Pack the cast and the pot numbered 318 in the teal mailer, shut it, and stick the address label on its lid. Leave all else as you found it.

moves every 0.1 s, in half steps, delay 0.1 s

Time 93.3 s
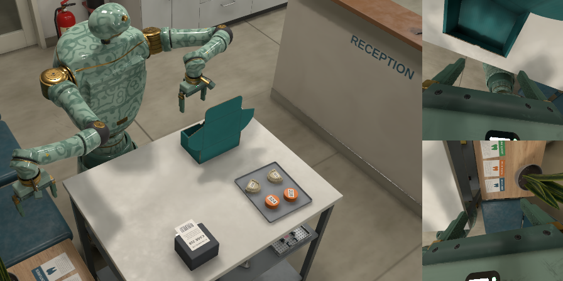C543 R369820502500600501430500429110e412784557 L495811634500600500430500428110e523765701

hold
L500496500
L507480495496502495500
R498498501 L515456489490502491500e494464511
L524430485486504487500e490444517
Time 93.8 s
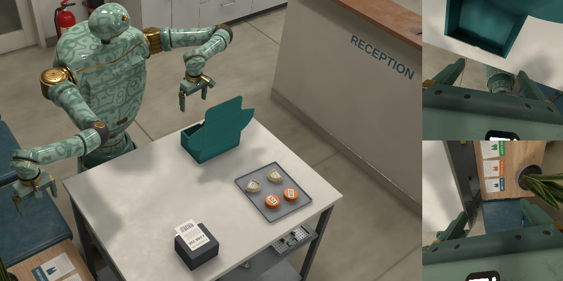C543 R370820502500600501430500429110e412784557 L496808633502600498430500429110e523764701

L529410485481504482500e483436521
L527398486479504481500e478432525
L522398490480506480500e474432531
L515406495481506482500e473440529
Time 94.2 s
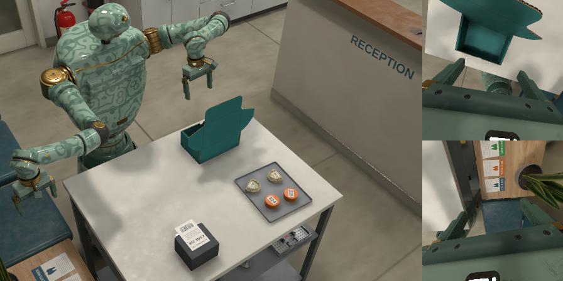C543 R369820502500600501430500429110e412784557 L502788630515598484427500431110e520751706

L508428499486504487500e480460524
L504456500492502491500e487476514
L503482501
hold
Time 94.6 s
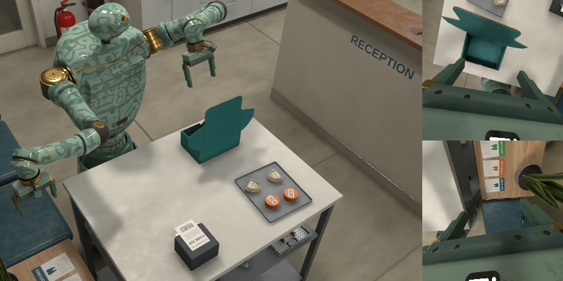C543 R369820502500600501430500429110e412784557 L504775630523594475426500433110e515742711

hold
hold
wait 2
B499503497
B498509491
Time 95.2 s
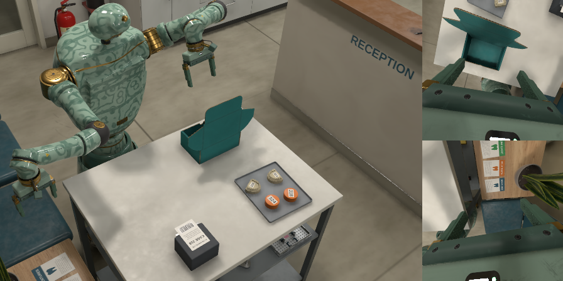C543 R369820502500600501430500429110e412784557 L504775630523594475426500433110e515741711

B498516484
B497523478
B496529472
B495535466
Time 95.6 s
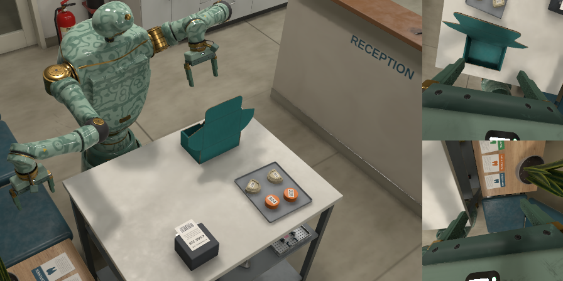C543 R365820510500600501426500433110e411784561 L506775630522594474422501437110e520741710

B494540460
L501500502 B494545455
B494549452
B493553449
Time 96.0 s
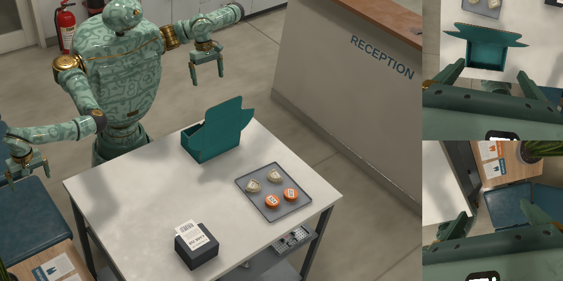C543 R355820529500600501418500442110e408784573 L510775630518594471415501447110e534741708

B493556446
B493558443
B493560442
B493560442
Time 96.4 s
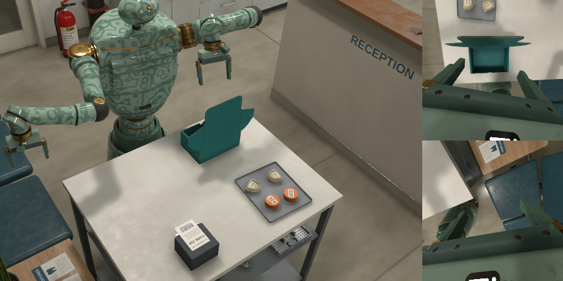C543 R347819555500600501410500457110e406784590 L517775630513594468407500462110e553741703

B493559442
B493558443
R500500500 B493557445
B493554447
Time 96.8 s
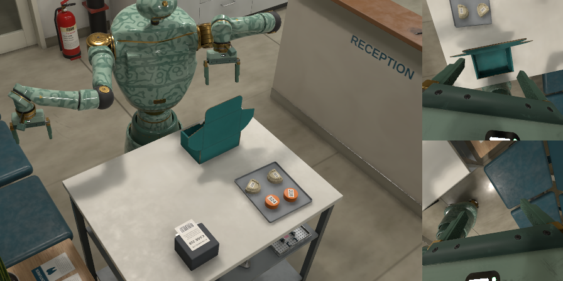C543 R344820584500600501404500473110e408784608 L523775628508594467402500479110e572741694

B494550451
B494546455
B494542459
B495536464
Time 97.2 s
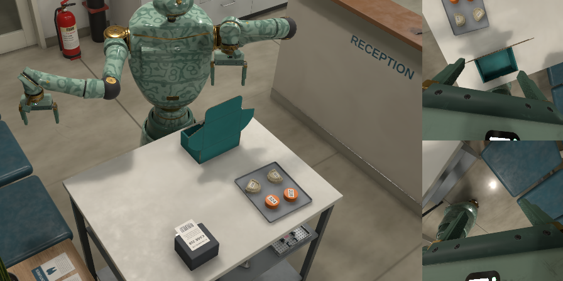C543 R344820608500600501401500487110e412784623 L529775625503594466400500493110e586741683

B496530470
B496525477
B497518483
B498511489
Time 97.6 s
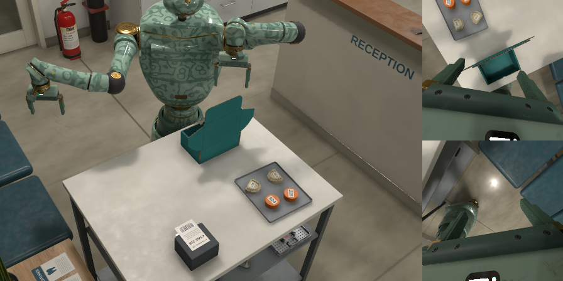C543 R347820622500600501400500496110e415784632 L532775624500594466400500502110e595741676

hold
hold
hold
hold
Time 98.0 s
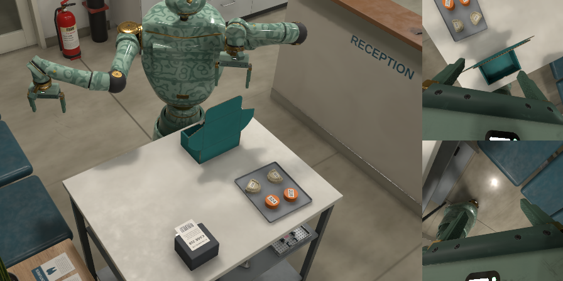C543 R347820625500600501400500497110e416784634 L532775624499594466400500503110e596741674

hold
L510498487500502500497
L519498468500502500488
L534506444
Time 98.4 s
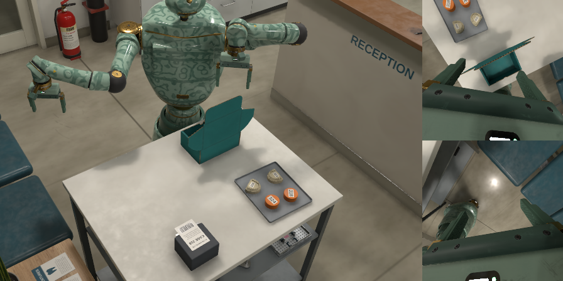C543 R347820625500600501400500497110e416784634 L533775622499594466400500504098e596742674

L545516424500502500493
L548532418501504502500
L545548422501508502494
L540562431500510500500
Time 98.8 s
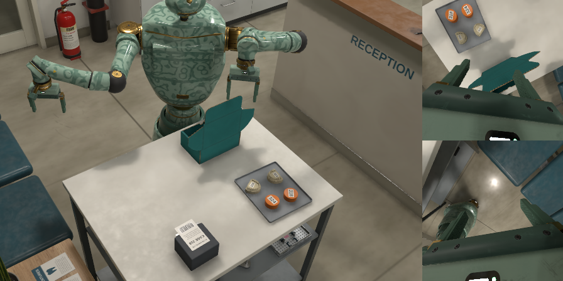C543 R347820624500600501400500497110e416784634 L542780605497594467400499506085e597748670

L536572437502512499496
L532578443502514499500
L529582446502514499500
L526586449502514499500
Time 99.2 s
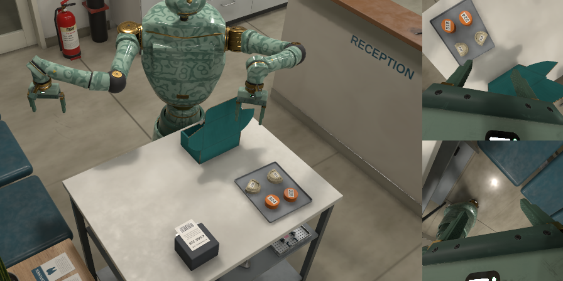C543 R347820624500600501400500497110e416784634 L550796592494595470401499516081e597759665

L524586450502514499500
L526586449502516499500
L526586449501516497500
L526586449501514497500
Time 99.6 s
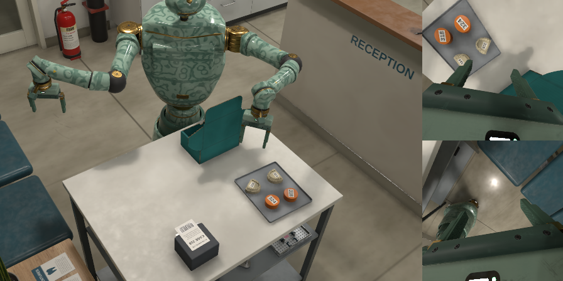C543 R347820624500600501400500497110e416784634 L555815581491596474404499527081e595770660

L528586449501514497500
L526586449501514497500
L524582455499512498500
L518566466499508498500
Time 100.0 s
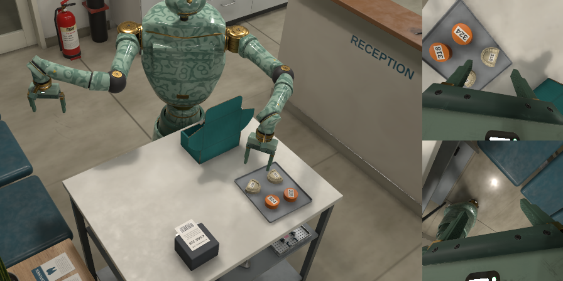C543 R347820624500600501400500497110e416784634 L561834570490597478407499537081e587781654

L511544480499506498500
L503520492
hold
hold
